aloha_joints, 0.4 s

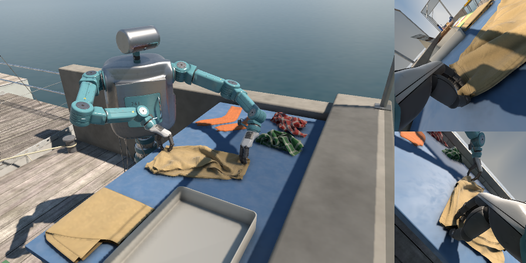R joints 92 17 -109 123 27 -61 78, 383 66 18, 7 9 -99, 65 75 11, 26, tips 14 20 124, 21 60 126, 4 62 126. L joints 72 55 -65 59 112 -52 -57, 624 389 18, 10 -9 -99, -72 69 -13, 25, tips 15 -24 124, 21 -65 125, 4 -65 125. Torso joints 231. Base. Camera 1627 -167 752, -85 27 -46, 32 95 -3
[1.258, 0.953, -1.140, 1.037, 1.950, -0.902, -0.989, 0.26, 0.015, -0.024, 0.124, 0.021, -0.065, 0.125, 0.004, -0.065, 0.125, 1.609, 0.290, -1.908, 2.149, 0.466, -1.058, 1.357, 0.27, 0.014, 0.020, 0.124, 0.021, 0.060, 0.126, 0.004, 0.062, 0.126, 0.231, 0.000, 0.000, 0.000]

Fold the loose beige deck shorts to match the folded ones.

[1.241, 0.940, -1.124, 1.023, 1.968, -0.886, -1.015, 0.12, 0.015, -0.032, 0.124, 0.021, -0.056, 0.126, 0.004, -0.058, 0.126, 1.590, 0.287, -1.912, 2.131, 0.425, -1.048, 1.358, 0.10, 0.016, 0.028, 0.125, 0.022, 0.051, 0.126, 0.004, 0.053, 0.125, 0.230, 0.000, 0.000, 0.000]
